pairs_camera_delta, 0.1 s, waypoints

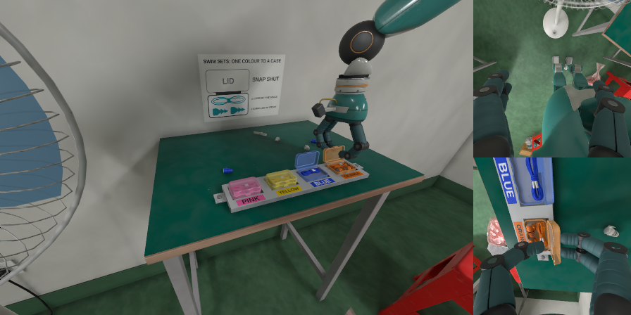R 249 -7 429, 4 90 43, -30 -40 87, 21, tips 0 -19 129, 12 18 130, -12 18 130. L -227 -8 -125, 0 86 51, 70 -37 61, 126, tips 0 75 145, 12 -74 147, -12 -74 147. Base. Head -45 31. Camera 246, 0 -86 -51

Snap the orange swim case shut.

R: position x=+4 y=-4 z=-18 rotation rx=+0.0 ry=-0.2 rz=-0.1 grip=-1 thumb thumb_x=+0 thumb_y=+0 thumb_z=+0 index index_x=+0 index_y=+0 index_z=+0 middle middle_x=+0 middle_y=+0 middle_z=+0 | L: position x=+0 y=+0 z=-1 rotation rx=+0.2 ry=+0.0 rz=+0.3 | base forward=+0 left=+0 turn_left=+0.0 | head pan=+0.3 tilt=-0.1
